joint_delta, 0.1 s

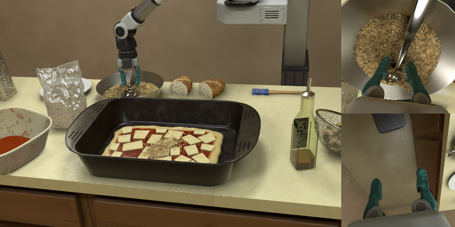R joints -36 22 -4 105 2 53 32, 400 44 268, 0 0 -100, 0 100 0, 72. L joints 64 73 45 88 107 -51 -68, 445 427 50, -2 10 -99, -98 -17 0, 32. Torso joints 849. Camera -106 1836 697, 25 -85 -47, -97 -24 -7

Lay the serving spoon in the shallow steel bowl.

L503492504507503497500500
